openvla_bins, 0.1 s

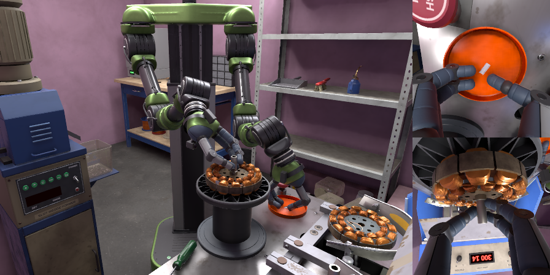R 62 59 676, 62 74 -26, 62 -26 74, 7, tips 0 -13 146, 12 13 147, -12 9 147. L 231 209 850, 0 94 33, 80 20 -57, 16, tips 0 17 129, 12 -16 131, -12 -16 130. Camera 480, 0 -94 -33

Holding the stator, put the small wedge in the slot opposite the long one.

128 128 128 128 128 128 0 128 128 128 128 128 128 128 128 128 128 129 128 128 128 128 32 128 128 128 128 128 128 128 128 128
